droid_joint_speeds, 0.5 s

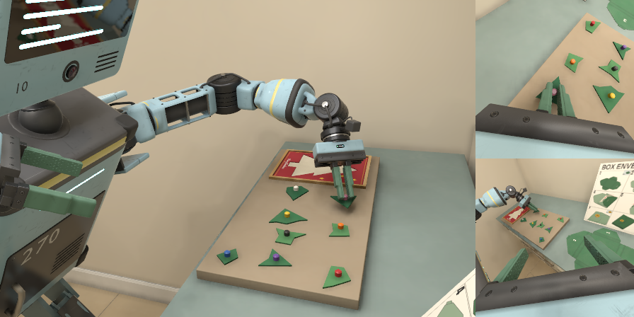R joints 107 54 -13 143 -80 89 43, 352 -169 297, 58 64 -50, 73 -68 -3, 110. L joints 134 61 -107 79 -49 61 -59, 617 351 62, 28 -59 -76, -90 -43 0, 11. Torso joints 350. Base. Camera 727 -542 522, -35 85 -38, 93 36 -5

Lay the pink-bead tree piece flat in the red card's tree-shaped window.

[0.00, 0.00, 0.00, 0.00, 0.00, 0.00, 0.00, 0.00, 0.23, 0.33, -0.15, 0.51, -0.55, -0.38, 0.99, 1.00, 0.000, 0.000, 0.000, 0.000]
